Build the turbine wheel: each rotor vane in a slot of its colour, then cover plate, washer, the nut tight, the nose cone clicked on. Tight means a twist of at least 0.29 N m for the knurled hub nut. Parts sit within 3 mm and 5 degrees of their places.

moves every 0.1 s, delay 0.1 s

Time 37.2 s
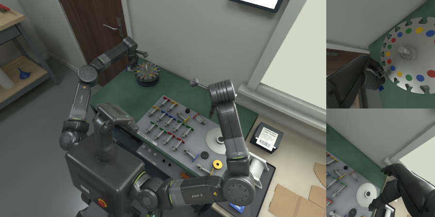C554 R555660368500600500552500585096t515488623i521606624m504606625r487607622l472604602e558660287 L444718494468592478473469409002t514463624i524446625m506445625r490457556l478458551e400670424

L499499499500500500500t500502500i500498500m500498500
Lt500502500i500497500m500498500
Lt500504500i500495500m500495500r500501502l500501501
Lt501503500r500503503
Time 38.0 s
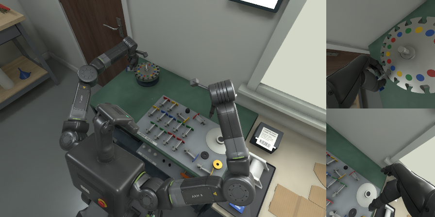C554 R555660368500600500552500585096t515488623i521606624m504606625r487607622l472604602e558660287 L444717494468592479473469409013t515467624i524439625m506439625r490460561l478461555e400670424

L498473496r500500502l500499503
L494464492r500500502l500500502e503485493
L486460482r500500502e485477490
L478461471r500500502e467474489
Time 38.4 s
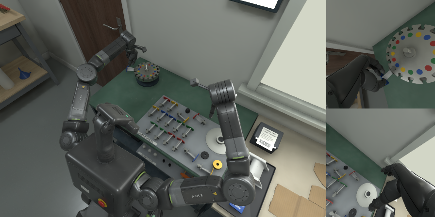C554 R555660368500600500552500585096t515488623i521606624m504606625r487607622l472604602e558660287 L443705492468592479473470409014t515468624i524439625m506439625r490460564l478461559e401666422

L470469462r500500502e452479489
L468479458l501500500e447490490
L472488463
L479496472
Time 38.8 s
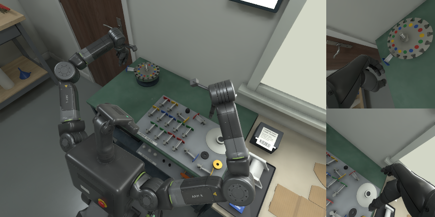C554 R554660368500600500552500585096t515488623i521606624m504606625r487607622l472604602e558660287 L431694476468592479473470409014t515468624i524439625m506439625r490460566l479461560e382657417

L488499484
L495499493
L499499497
hold
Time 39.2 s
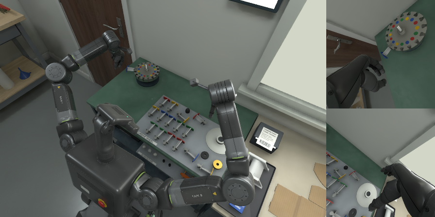C554 R555660368500600500552500585096t515488623i521606624m504606625r487607622l472604602e558660287 L427694471468592479473470409014t515468624i524439625m506439625r490460566l479461560e372657415

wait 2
R499497498 L499497499
R499492498e501498503 L499492499501500500500e500502503
R498486497501500499500e501494504 L499486498e500501505
R497481497e500488502 L498481497e501496504
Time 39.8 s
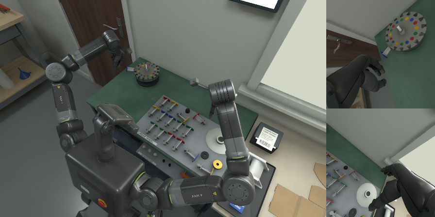C554 R555659368500600500552500585096t515488623i521606624m504606625r487607622l472604602e558659288 L427692470468592479473470409014t515468624i524439625m506439625r490460566l479461560e372658415

R498479497e498483501 L498478497e503490502
R499475498e497479502 L499474499e505487500
R499472499e496477503 L500472499501500500500e507485500
R500472499e495476503 L500473499e506484498
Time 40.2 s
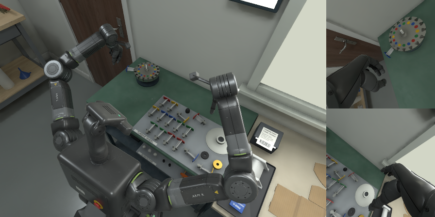C554 R554649367501600501552499585096t515488623i521606624m504606625r487607622l472604602e558652288 L426682470468593480473470408014t515468624i524439625m506439625r490460566l479461560e373654416

R500475500e495478501 L499475500e506483498
R500478500e496479499 L499478500e506483497
R499480499e497480498 L500480499e505483497
R499478499e496479499 L500478499e505483497
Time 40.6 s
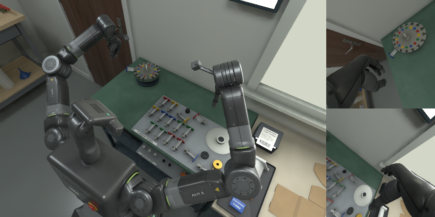C554 R554638367500600501552499585096t515488623i521606624m504606625r487607622l472604602e556642289 L426672470468593480473471408014t515468624i524439625m506439625r490460566l479461560e375647415

R499478499e496479499 L499478499e505483497
R500480500e497480499 L500480499e505484497
R500479500e497480499 L500480500e506483497
R500477500e496479500 L500478500e506482497
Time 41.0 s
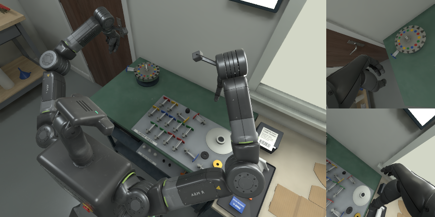C554 R554630367500600501553499585096t515488623i521606624m504606625r487607622l472604602e554633288 L426663470468593480473471408014t515468624i524439625m506439625r490460566l479461560e377639413

R500479499e497480500 L499479500e506483497
R499479500e497480500 L500479499e506483497
R499479500e497480500 L500479499499500500500e506484497
R499479500e497479500 L500479499e506483497
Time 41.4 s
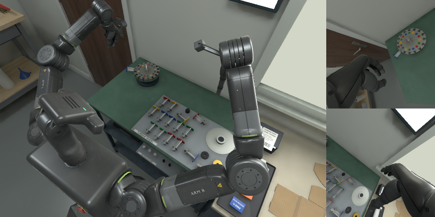C554 R554621367500600501553499585096t515488623i521606624m504606625r487607622l472604602e553624288 L427654470468593480473471408014t515468624i524439625m506439625r490460566l479461560e379632412

R500478500e497479500 L500479500e506483498
R500479500e498479501 L499479500e505483498
R500477499500500500500e497479501 L499477499e506482498
R500480499e498481501 L500479499e506485498
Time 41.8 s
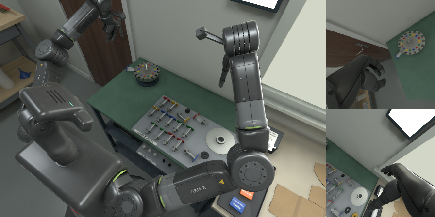C554 R554612368500600501553499585096t515488623i521606624m504606625r487607622l472604602e551615288 L427646470468592479473470409014t515468624i524439625m506439625r490460566l479461560e381624411

R500481500e498482502 L500481499e506486499
R500482500e499483502 L500483500e506488499
R499485500500500500500e500485501 L499485500e505490500
R499489499e501488500 L499490499e504494501
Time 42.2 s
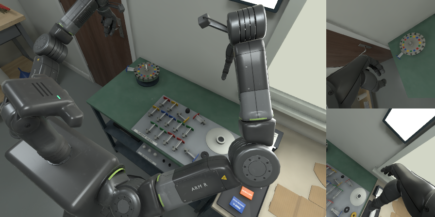C554 R555604368500600500552500585096t515488623i521606624m504606625r487607622l472604602e551607288 L427638470468592479473470409014t515468624i524439625m506439625r490460566l479461560e383618410

Re502496501 L499495499e503500502
R500498499
L500498499500500500500
R499498499
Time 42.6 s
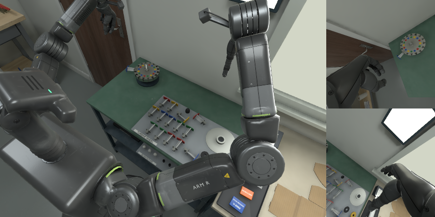C554 R555602368500600500552500585096t515488623i521606624m504606625r487607622l472604602e551605288 L427636470468592479473470409014t515468624i524439625m506439625r490460566l479461560e384617411

R498497499500500500500
hold
B500501496
L499499499 B500504488
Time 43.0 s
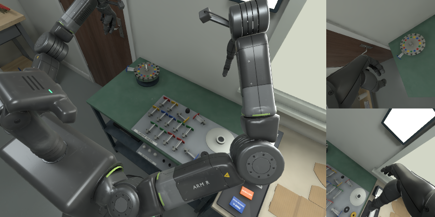C554 R555602368500600500552500585096t515488623i521606624m504606625r487607622l472604602e551605289 L427635470468592479473470409014t515468624i524439625m506439625r490460566l479461560e384617411

B500507476
B499510465
R498498499 B499514455
B499517445
